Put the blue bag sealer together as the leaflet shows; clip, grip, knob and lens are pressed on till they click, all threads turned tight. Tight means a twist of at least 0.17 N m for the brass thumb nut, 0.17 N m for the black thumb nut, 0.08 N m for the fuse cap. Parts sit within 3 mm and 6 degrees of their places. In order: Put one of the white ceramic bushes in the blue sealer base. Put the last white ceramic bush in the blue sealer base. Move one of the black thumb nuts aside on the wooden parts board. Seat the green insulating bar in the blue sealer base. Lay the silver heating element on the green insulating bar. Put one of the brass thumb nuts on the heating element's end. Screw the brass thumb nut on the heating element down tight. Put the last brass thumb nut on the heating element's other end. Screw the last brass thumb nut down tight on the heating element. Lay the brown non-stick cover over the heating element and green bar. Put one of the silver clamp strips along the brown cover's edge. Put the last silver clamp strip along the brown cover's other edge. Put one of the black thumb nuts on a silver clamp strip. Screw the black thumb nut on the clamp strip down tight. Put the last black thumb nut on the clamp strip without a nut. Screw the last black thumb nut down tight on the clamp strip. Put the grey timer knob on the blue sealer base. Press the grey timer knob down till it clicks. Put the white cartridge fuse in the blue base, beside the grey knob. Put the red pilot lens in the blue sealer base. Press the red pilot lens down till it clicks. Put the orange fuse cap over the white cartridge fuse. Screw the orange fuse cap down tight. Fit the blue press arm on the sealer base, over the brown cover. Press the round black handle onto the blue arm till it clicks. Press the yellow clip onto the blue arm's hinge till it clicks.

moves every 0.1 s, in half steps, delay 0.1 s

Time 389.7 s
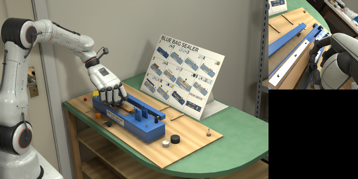C526 R465721656501600498572498430002t513550655i536582657m509563599r486558589l469558580e397612593

Rt510503497i494496497
Rt510504497i495496497
Rt508505497i495495497
Rt506506498
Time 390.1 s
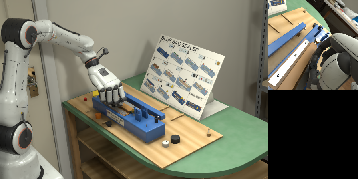C526 R465721656501600498572498430007t521546654i528585657m509563599r486558589l469558580e397612593

Rt502497500i498502500
Rt501495500i500505500
Rt499495500i502505500
Rt493498500i507502500
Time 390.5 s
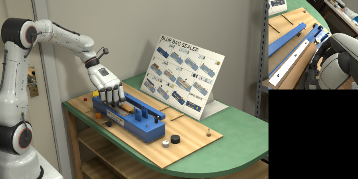C526 R465721656501600498572498430013t524542654i526590657m509563599r486558589l469558580e397612593

Rt487503500i512497500
Rt485507500i513493500
Rt490508500i508493500
Rt497507499i502494499
